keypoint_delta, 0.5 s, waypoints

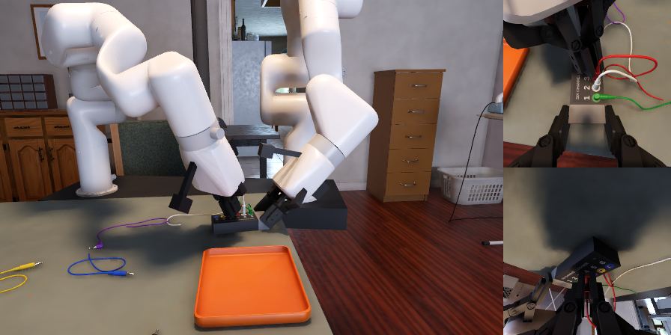R -46 221 611, 28 90 34, -79 1 62, 6. L 33 243 628, -69 70 -15, -21 0 98, 44. Camera 1074, 0 24 97, 100 1 0

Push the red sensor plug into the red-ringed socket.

R502501500492501504501501497 L500500500502500490498500509
